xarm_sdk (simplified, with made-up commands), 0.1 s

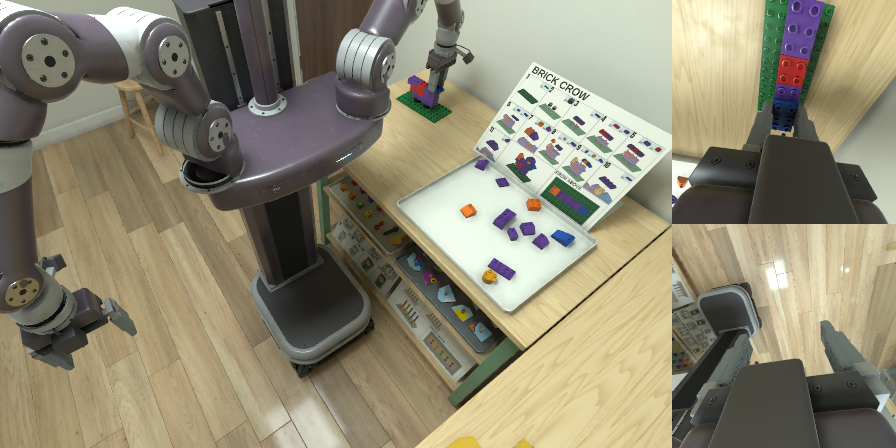R 237 -498 237, 0 0 -100, 0 -100 0, 94. L -134 656 102, 0 0 -100, -10 99 0, 31. Base. Camera 654 -273 866, -51 32 -80, 55 83 -2
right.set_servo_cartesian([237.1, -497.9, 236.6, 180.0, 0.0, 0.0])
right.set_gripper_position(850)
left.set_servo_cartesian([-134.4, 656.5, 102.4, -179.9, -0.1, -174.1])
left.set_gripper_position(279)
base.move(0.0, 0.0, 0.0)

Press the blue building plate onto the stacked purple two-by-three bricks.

right.set_servo_cartesian([237.2, -498.1, 236.6, 180.0, 0.1, 0.0])
left.set_servo_cartesian([-134.7, 656.5, 101.2, -179.8, -0.1, -174.1])
left.set_gripper_position(0)
